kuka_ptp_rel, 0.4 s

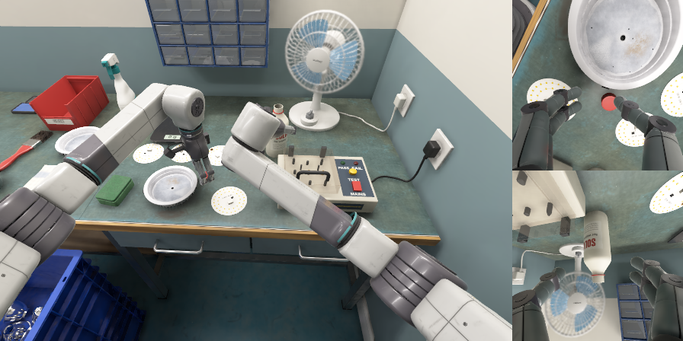R joints 62 0 -57 76 -6 -82 -25, 782 -2 177, 79 -14 -59, 18 98 0, 94, tips 0 -56 145, 12 55 147, -12 55 147. L joints 75 25 -52 56 -124 96 57, 704 206 60, 0 0 -100, 81 58 0, 46, tips 0 32 145, 12 -31 147, -12 -31 147. Torso joints 197. Camera 188 6 607, 70 5 -71, 6 -100 -1

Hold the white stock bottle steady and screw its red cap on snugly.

R: PTP_REL {A1 0.60, A2 -0.40, A3 -0.10, A4 -3.00, A5 0.26, A6 2.33, A7 0.28}
R: GRIP(94.4)
L: PTP_REL {A1 1.54, A2 -2.12, A3 -0.15, A4 -4.52, A5 -0.60, A6 -1.08, A7 -1.79}
L: GRIP(46.3)
